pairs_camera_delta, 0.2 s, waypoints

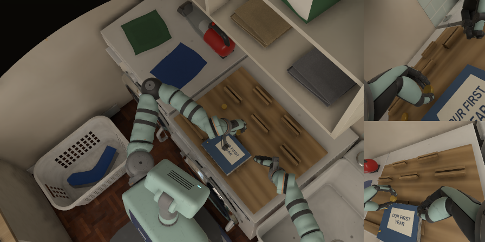R 296 149 1552, -75 -24 61, 65 -17 74, 0, tips 12 34 104, 18 42 105, 4 41 105. L 232 45 1632, 15 36 92, -84 53 -7, 18, tips 13 -24 104, 21 -54 105, 6 -55 105. Base. Camera 2485, -13 -36 -92

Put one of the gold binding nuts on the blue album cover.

R: position x=+0 y=+0 z=+0 thumb thumb_x=+0 thumb_y=+3 thumb_z=-1 index index_x=+0 index_y=-2 index_z=-1 middle middle_x=+0 middle_y=-1 middle_z=+0 | L: position x=-42 y=-9 z=+11 rotation rx=-0.6 ry=-2.0 rz=-3.2 grip=-14 thumb thumb_x=+1 thumb_y=-11 thumb_z=-3 index index_x=-2 index_y=+5 index_z=-2 middle middle_x=+0 middle_y=+6 middle_z=-2 | base forward=+0 left=+0 turn_left=+0.0
